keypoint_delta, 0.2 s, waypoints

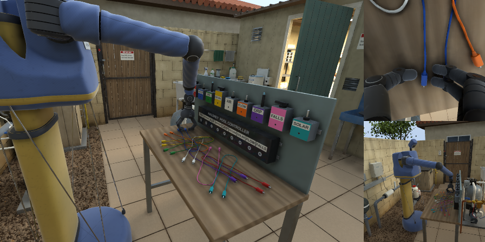R 43 542 1328, -6 100 4, -99 -5 -16, 30, tips 0 -27 158, 15 26 160, -15 26 160. Base. Camera 550, 1 33 94, 100 -2 0

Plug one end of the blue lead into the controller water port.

R500506500496499500504500501t500500500i500500500m500500500 B500500500
